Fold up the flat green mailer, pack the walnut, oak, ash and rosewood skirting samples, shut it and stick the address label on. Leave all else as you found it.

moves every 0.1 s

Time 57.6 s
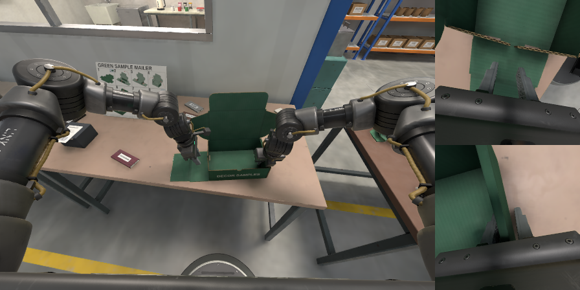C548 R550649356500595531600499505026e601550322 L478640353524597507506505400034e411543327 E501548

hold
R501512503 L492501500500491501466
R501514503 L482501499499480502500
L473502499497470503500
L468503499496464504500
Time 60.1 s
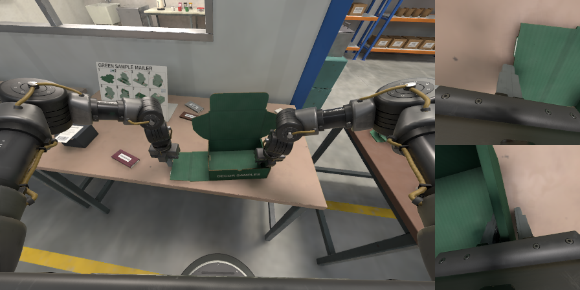C548 R551649356500595530600499505026e602550322 L445648352499600506600501497000e400551323 E501548

L512483502515497498500
L513482502515494498500e496488498
L514482502516492499500
L516482502515492498500
R502513504 L518482501509495488500
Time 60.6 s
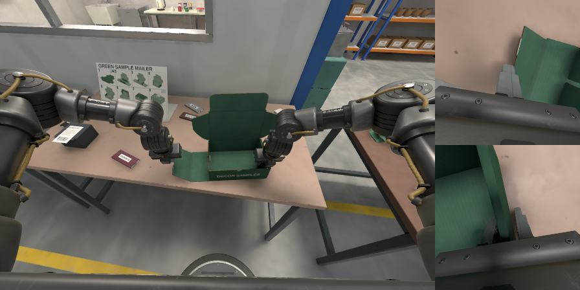C548 R550650356500595530600499506026e601551322 L450638352498594534600498509000e398546323 E501548

L521482502504498478500
R501513504 L522488502501500473500
L523495503501501473500
L521505503502502477500
L517513503502503483500
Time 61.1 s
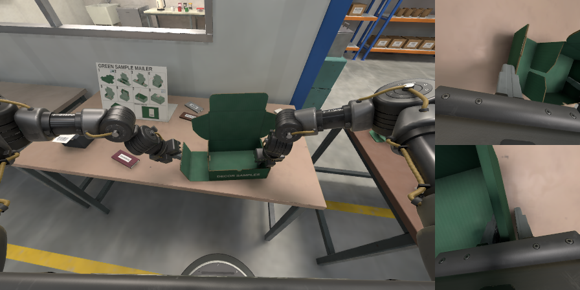C548 R550650356500595530600499505026e601550322 L460635352538585537590457508000e379555312 E501548

L512520503502503489500
L509522502501501494524e498518496
L508509502e502506501
L507494502500500499540e502496502
L507488502500501500540
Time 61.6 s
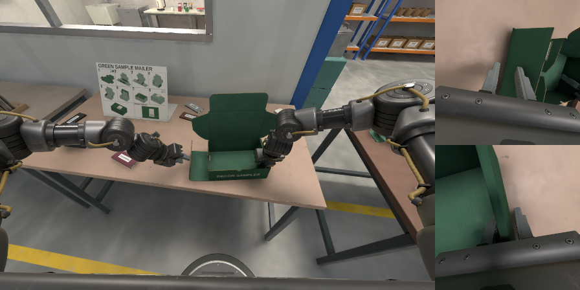C548 R550649356500595530600499505026e601550322 L463639352545581538586450506036e376561309 E501548

L508489502500501500528
L516489503499500500500
L524488503
L529490503
L528494503
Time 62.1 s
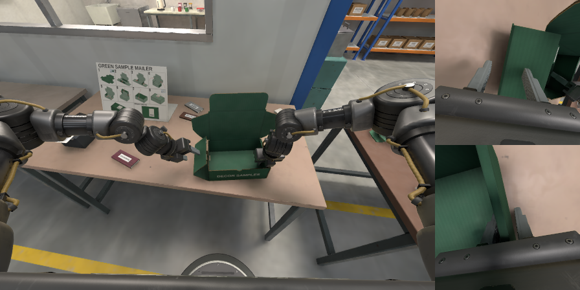C548 R550649356500595530600499505026e601550322 L473632353545581537586450506056e383557315 E501548

L518498503
hold
hold
hold
hold
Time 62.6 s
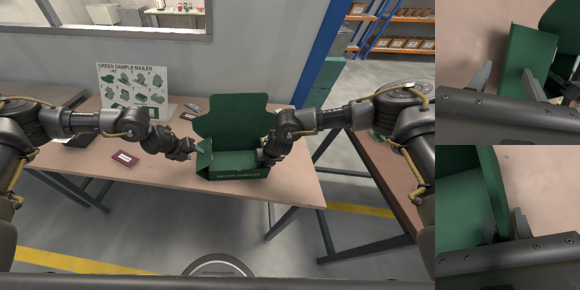C548 R551649356500595530600499505026e601550322 L476632353545581537586450506056e387557317 E501548

L515504503500500500496
L528506504500500502500
L530504504499501512500
L526501504498501523505e578466530
L523502504498500528500
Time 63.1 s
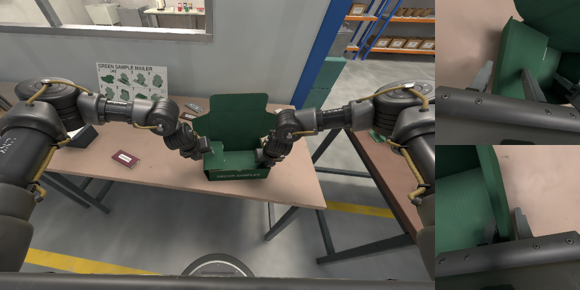C548 R551650356500595530600499505026e601551322 L487633354532588536593464505052e407552326 E501548

L520504503498500529506
L515507503499499524500
L510509502499499518494e560488499
L505513501496500510500
L502516499494500503486
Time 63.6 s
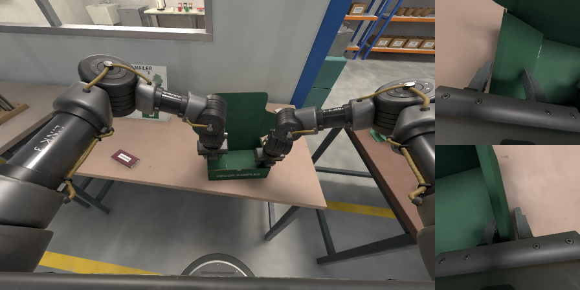C548 R550649356500595530600499505026e600550323 L494636354498595532600500506049e441543330 E501548

L499518497492500500500
L498520496491500499493
L497520497492500500500
L497520498494500500493
L496516500496500500500
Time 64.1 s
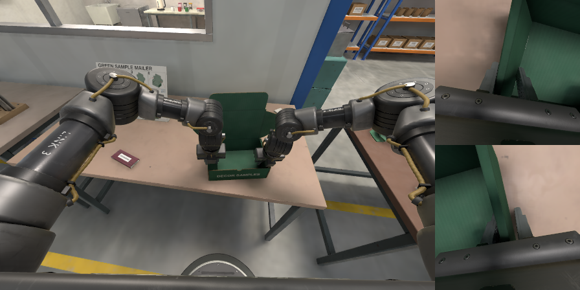C548 R550649356500595530600499505026e601550322 L492643352498598520600500507033e440549330 E501548

L496513501498500500496
L494506502
L491502502500500500494
L490500502
L490498503500500502490
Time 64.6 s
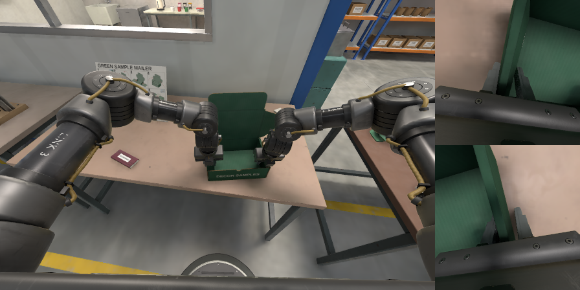C548 R550649356500595530600499505026e600550322 L490646351501598519600498506026e437551330 E501548

L492498504
L495499504500500502490
L497500504501500502490
L498501505
L499501506503500502500
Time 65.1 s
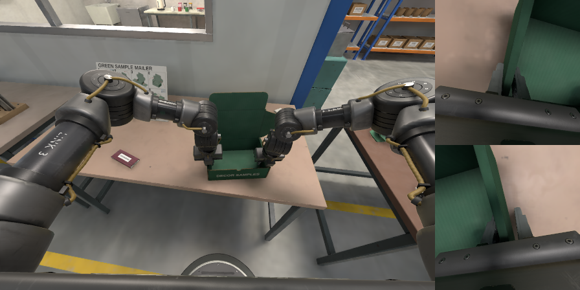C548 R550649356500595530600498505026e600550323 L489645351500598519600499507016e437550330 E501548

L499500506505500501500
L500499505505500501494
hold
L500500503501500501500
hold
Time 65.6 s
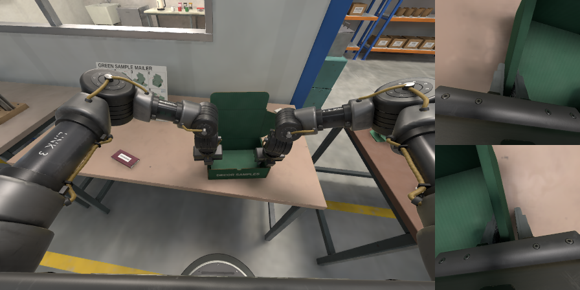C548 R550649356500595530600499505026e601550322 L489645352499597524600500506012e437550330 E501548

hold
L499501503500501501500
L498500503
hold
L498501502500500501500
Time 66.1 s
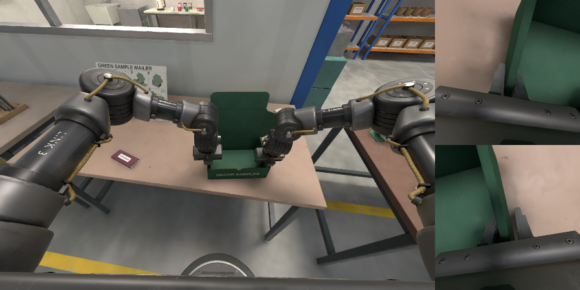C548 R550649356500595530600499505026e600550322 L489644352499597524600500505011e437549330 E501548

hold
hold
L499508505502500501500
L499515509504500502500
L499516509507500503500
L498517507508499503500
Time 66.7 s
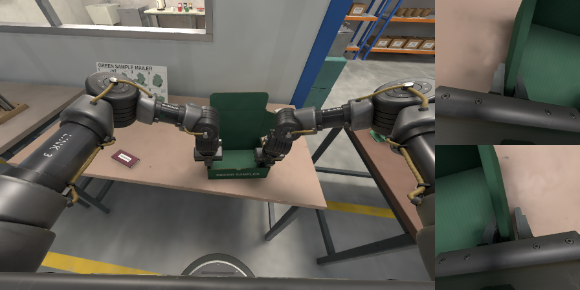C548 R550649356500595530600498504026e600550323 L489647354497595530600501505011e439552331 E501548

L498518505505499503500
L498521503503499502500
L499521503
R503514502
hold
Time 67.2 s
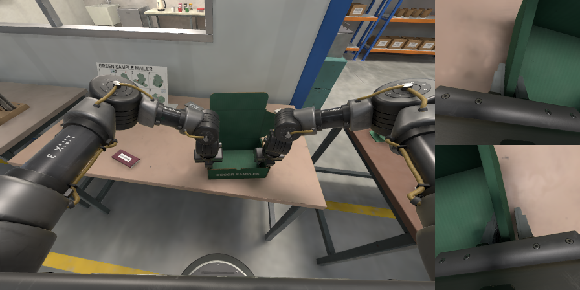C548 R550649357500595530600498504026e601550323 L489649355498595532600501505011e439553331 E501548

hold
L499520504504500503515
L499521504
hold
hold
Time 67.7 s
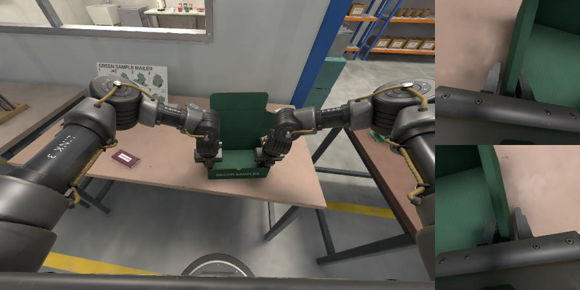C548 R550649357500595530600498504026e600550323 L489649355497595530600502505026e439553331 E501548

hold
R502514503 L499520505
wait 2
L498511505e508502499
L498503505506499502483
L498502505506499503500
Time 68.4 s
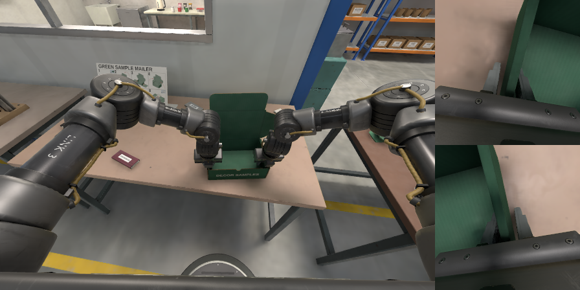C548 R550650356500595530600498504026e600551323 L488649354496595530600503505026e440552330 E501548

L498504504504499504500
L499509504
L498514504
L498517504503499502500
L498520504503500502500
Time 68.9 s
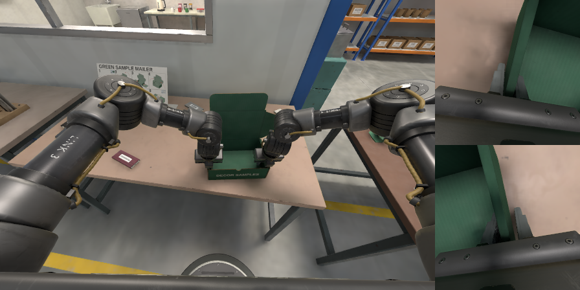C548 R550650357500595530600498504026e600551323 L488650355494595532600504506012e441553331 E501548

hold
L497519504
hold
hold
hold
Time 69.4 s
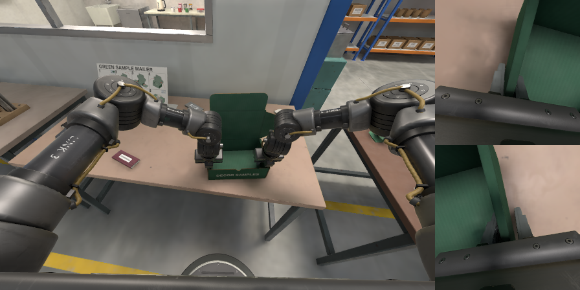C548 R550650357500595530600498504026e600551323 L488650355494595531600504506011e441553331 E501548

L497520505505500503514
L497521505
hold
L498520505505500502500
L498520505
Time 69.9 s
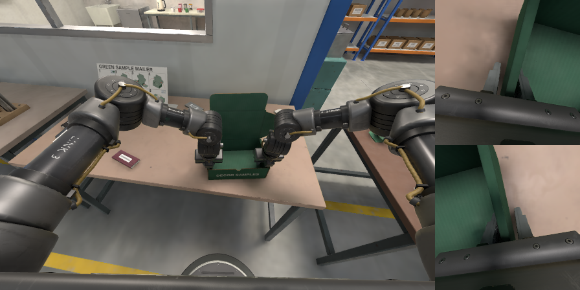C548 R550650357500595530600498504026e600551324 L488650355494595529600505506025e441553331 E501548

hold
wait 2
R502511503 L499515505
R501508502 L499511504
R501505502 L500506504
R500503502 L500503503
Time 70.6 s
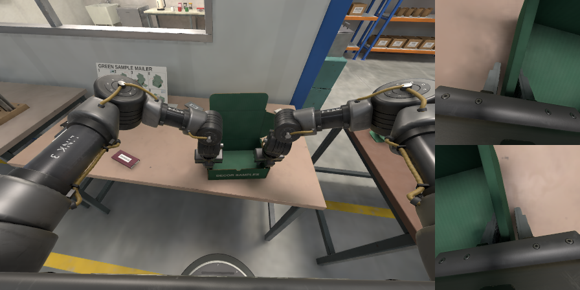C548 R550650356500595531600498505026e600550322 L488650354493595530600505506025e441553330 E501548

L500503502
hold
hold
hold
R501498502 L502498501502500499500
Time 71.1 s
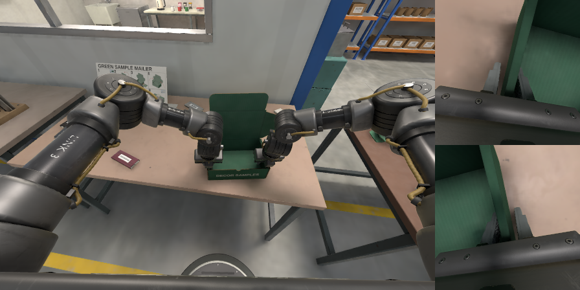C548 R550649356500594533600498505026e600550322 L488649354493594533600506506025e442552330 E501548

R501488503501500501500 L503489502501501497500
R500471503500501502500 L502472502500501496500
R502456500498501501500e507468494 L499457500498500496500
R507450496497500501500e510462490 L490455499497498497500
R515451493496500501500 L478463499496494498540
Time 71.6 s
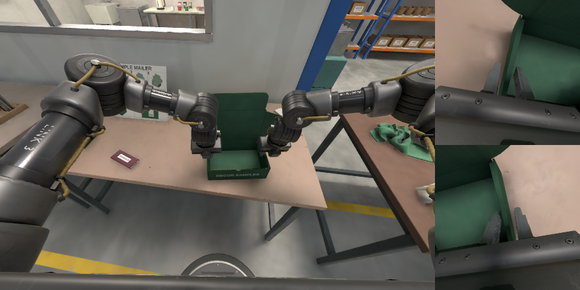C548 R551631356498595531600500504026e604537319 L487632354498595531600500506025e434540329 E501548

R526456489495500501500 L464476501496489497540
R534460486495500502500 L452488503495486496540e453491494
R540463483495500502500 L444498504493484496540e445496491
R542465482495500503500 L442504505492483495526
R543465481495501504500 L440508506491483496500
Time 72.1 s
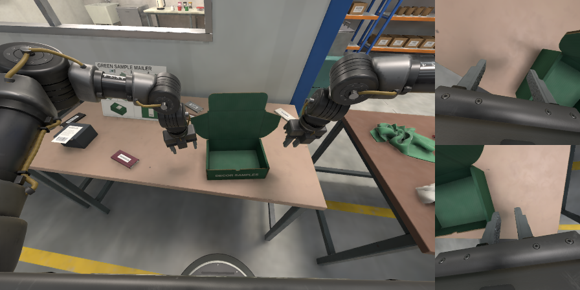C548 R570609348495597523600505504026e623524303 L461626355499598520594494532080e409536324 E501548

R543466481496501504500 L441509507490483496500
R544465481497500505500 L440509508489482496500
R542466481497500506500e531491454 L441509508489483496500
R535472484498501506500e522489460 L442508507490483496500
R526480488499501505500e516495470 L441508507491483496500
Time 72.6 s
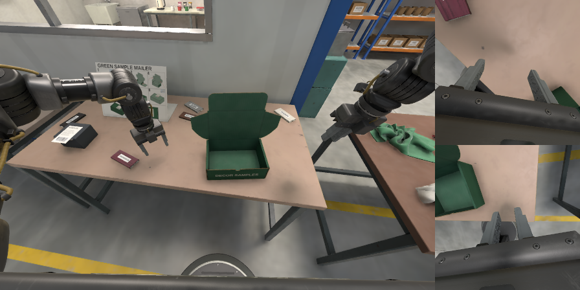C548 R592591339485597518599515502026e641519280 L429631359504600501579497561079e388542316 E501548

R514490494 L440508506492483496500
L442507505493483496500
L441507505494482496500
L442508503495483495500
R500500499 L452507502496486496500
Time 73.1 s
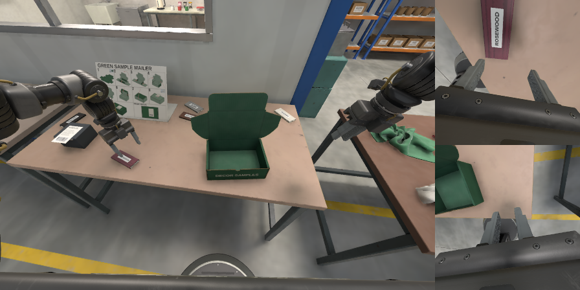C548 R595589337483597517598517502026e643519275 L398635361515598491555500584079e378546310 E501548

L465504501498489497500
L482502501
L495501500
hold
L500500500500500500500
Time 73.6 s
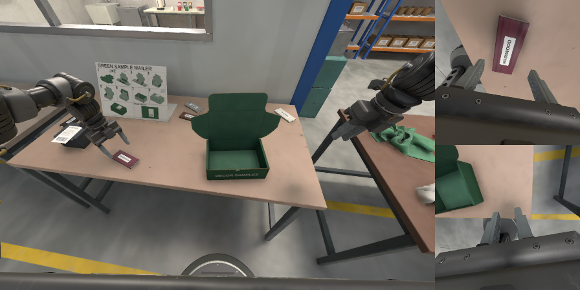C548 R595589337483597517599517502026e643519276 L388636361518598490547500588079e377548309 E501548

hold
hold
hold
hold
R500500499 L501500499
R500499498
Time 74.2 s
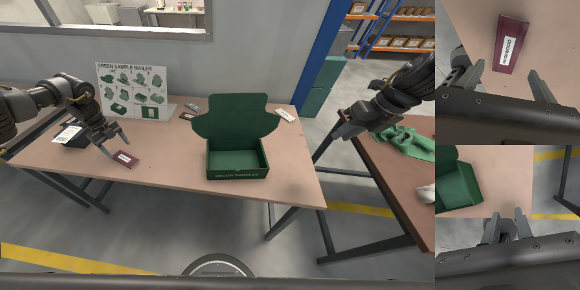C548 R595589337483597517599517502026e643519276 L388636361518598490547500588079e377548309 E501548

R501498498 L499499499
L499499499
hold
hold
L500511500e502504501
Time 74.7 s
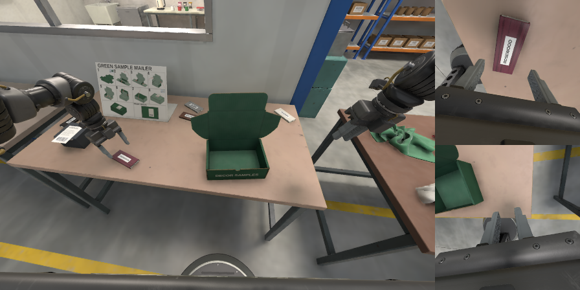C548 R596588336483597517599517502026e644519275 L388635361518598490547500589079e376548309 E501548

L499522499e503509501
L498529499
R499500500 L498530500
L498525499
L499516499
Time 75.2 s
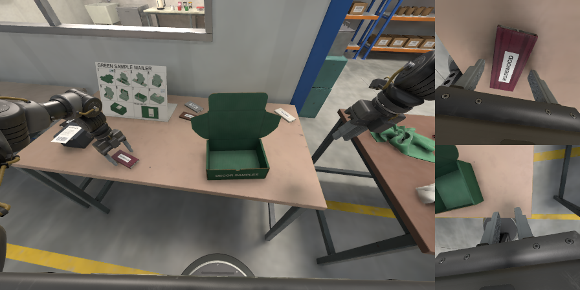C548 R595588336483597517599517502026e644519275 L387650361519598490547500589079e378555310 E501548

L500508500
hold
hold
L500499500500500500461
hold
hold
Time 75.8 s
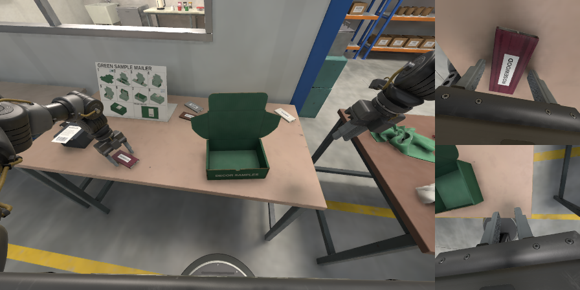C548 R595588336483597517599517502026e643519275 L387651361518598490547500588070e378557311 E501548

hold
hold
L500500500
L500499500
L500492500
L500484500
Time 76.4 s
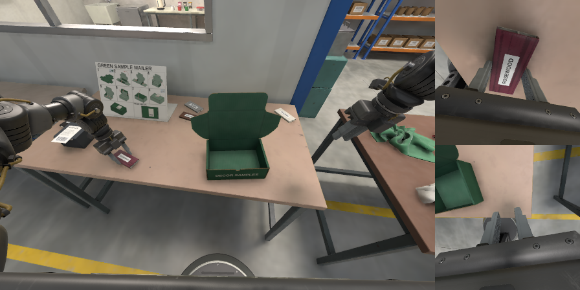C548 R595588336483597517599517502026e643519275 L387651361518598490547500588054e378556311 E501548

L500474500
L500469499
L500471499
L500479500
L501489500
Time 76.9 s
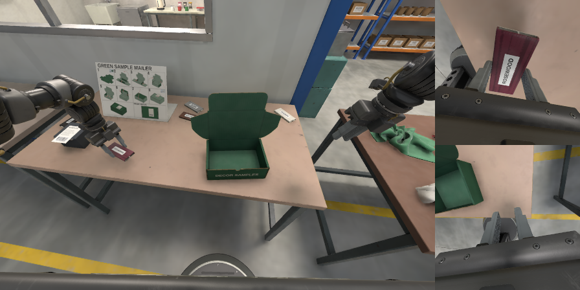C548 R595588336483597517599517502026e643519275 L387636361518598491547500589054e376548309 E501548

hold
L500500500
hold
L502499500
L514498499500499500500
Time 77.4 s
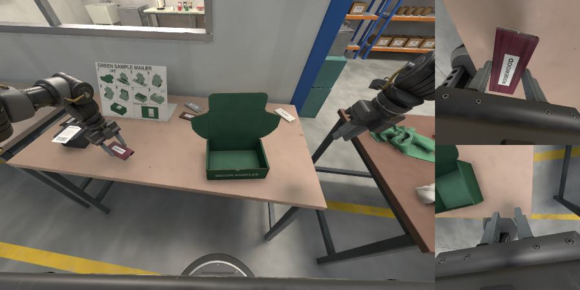C548 R595588336483597517599517502026e644519275 L388635361518598490546500589054e376547309 E501548

L529496498500499499500
L544494496499498498500e504493502
L556492494499497498500e507489504
L560491492499497498500
L560491491499496498500
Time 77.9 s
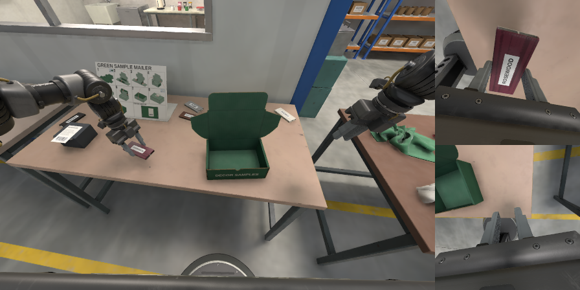C548 R595588336483597517599517502026e643519275 L415631358521597490542500591054e378544310 E501548

L560491490500495498500
L559491490500495499500
L559491489499495499500
L559491489499494500500
L561490489500493500500e527497515
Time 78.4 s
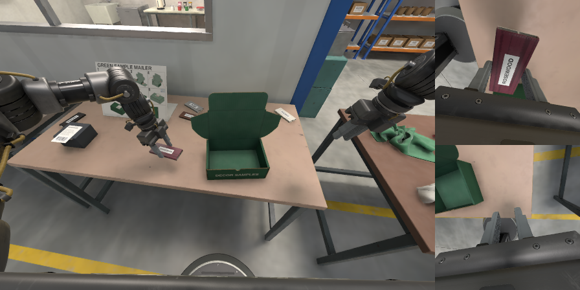C548 R595588336483597517599517502026e643519275 L444627353523597492533500594054e387545316 E501548

L559490490500493500500e533496516
L559490492500493500500e537496516
L559492493500493501500
L559493495500492501500
L561494497500492501500e551496514
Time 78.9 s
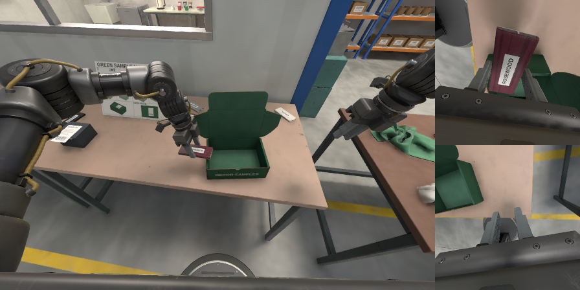C548 R595587336483597517599517502026e643519275 L477622349522597495520500598054e408542325 E501548

L560498500500491501500e556491511
L560500503500491501500e558491507
L558504506501491501500
L555508508501491500500
L546516509501491500500
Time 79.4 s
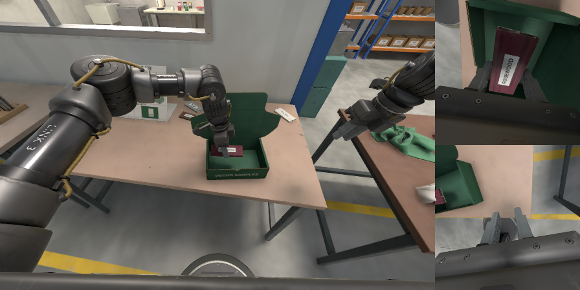C548 R595588336483597517599517502026e643519275 L511625352521598499502501600054e439542329 E501548

L535526508501493500500
L520535505
L508542503500498499500
L501541502
L499537500
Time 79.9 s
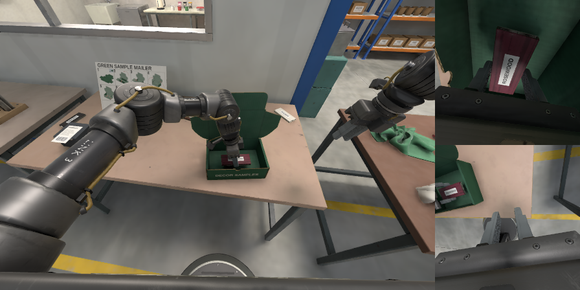C548 R595588336483597517599517502026e643519275 L519644354521598500496501600054e452556328 E501548

L499525500
L499515500501500501518
L499506500
hold
hold
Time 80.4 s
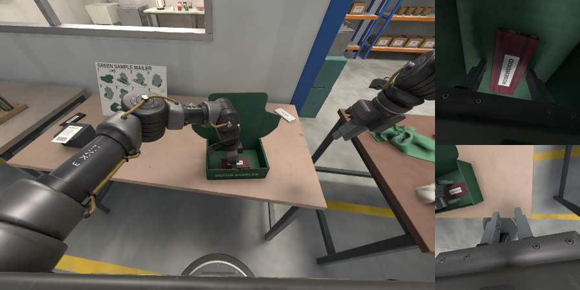C548 R595588336483597517599517502026e643519275 L519650354520598501496500600072e454561327 E501548

hold
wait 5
L499499500
hold
hold
hold
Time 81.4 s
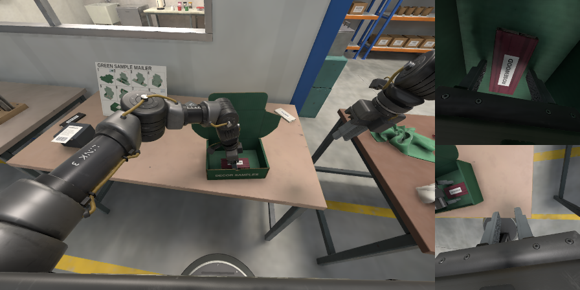C548 R595588336483597517599517502026e643519275 L519650354520598501496500600072e453561327 E501548

R501510509501493499540 L500488500e499489501
R503521519502485498540 L499474499e495480502
R505532530502478497540 L498458500e492472502
R506538537503474497540 L495449499e489465502
R506542540504472497536 L485448496501500501500
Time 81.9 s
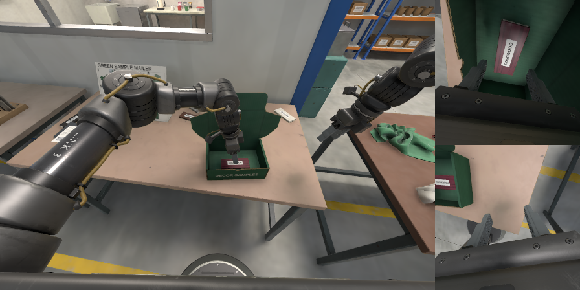C548 R597603350481597514592513536066e639523285 L517631354520598501496499600072e450549328 E501548

R506542539504471497500 L472455492
R506541540504471496500e479523535 L460462492501499502500e460469500
R506542540505471496500e475526536 L449470494500499502500e455466497
R506543541505470497500e471530537 L442475497498499502500e450472494
R506541539504472497500e466530536 L441478501496499502500e449480492
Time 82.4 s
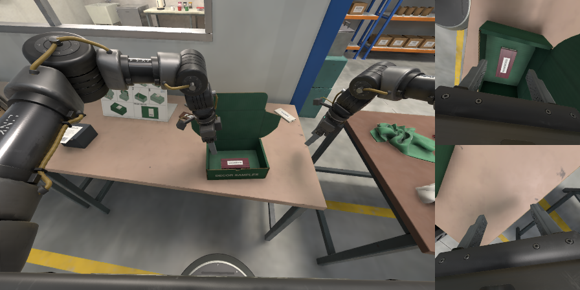C548 R601626372480597510560504580080e626536304 L492613351517598502494499600072e428532327 E501548

R505535532503477497500e468528530 L441481508495499501500e454486491
R503526524503482497500e473523523 L441482514494500500500e460482488
R502513513502490498500 L444483520495500499500e467481487
R501503505 L448483527497501498500e476485489
R501499501501500500500 L453486535500501498500
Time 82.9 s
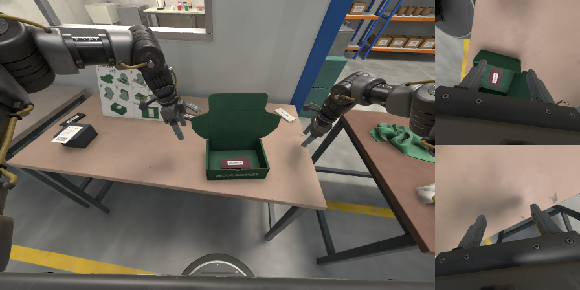C548 R602635380481598508541500591080e614545314 L465604359519598495495506600072e408524321 E501548

L459488541503501498500
L469492539504501499500
L479495533505501500500
L490498519
L498499506
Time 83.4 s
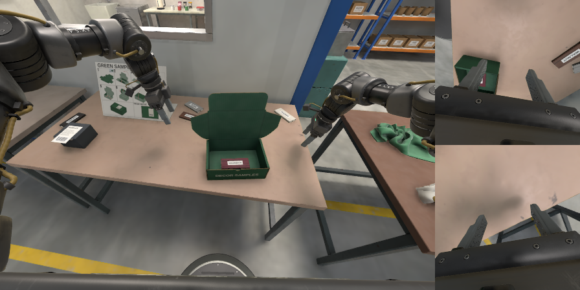C548 R602635380481598509541500591080e614545314 L450600377521598500497501600072e408523321 E501548

hold
hold
hold
hold
B503500502
B511500507
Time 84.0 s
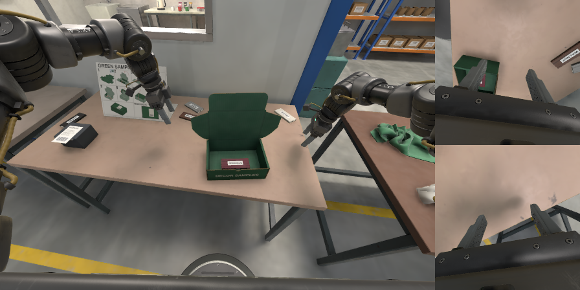C548 R602635381481598509541500591080e614545314 L450600377521598501497500600072e408523321 E501548

B524500515
B536501523
R498503504 L498504505 B546501530
L497503504 B553502533
B559502536
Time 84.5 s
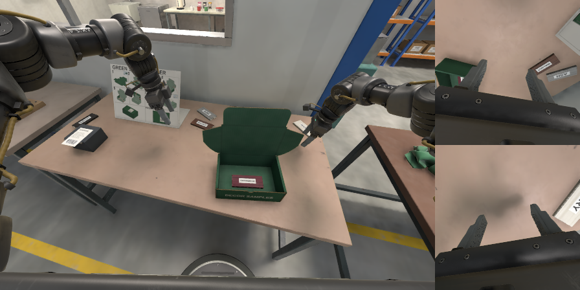C548 R602635380481598509541500591080e614545314 L450600377521598500497500600072e408523321 E501548

R499499500 B560502537
B559502536
L500500499 B556502536
B550502532
B540501525
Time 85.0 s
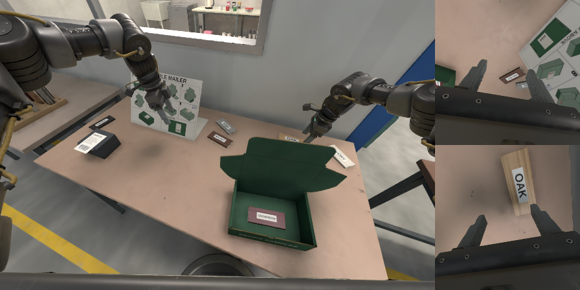C549 R602636380481598508541500591080e615545310 L450601376521598500497501600072e409522318 E501548

B530501518
R502498496 L502497497 B518500511
hold
hold
hold
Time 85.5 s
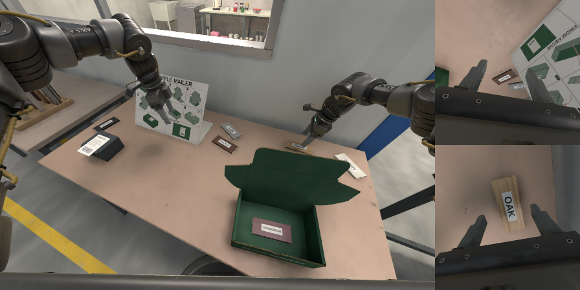C548 R602635380481598509541500591080e614545314 L450600377521598500497500600072e408523321 E501548

hold
hold
hold
hold
hold
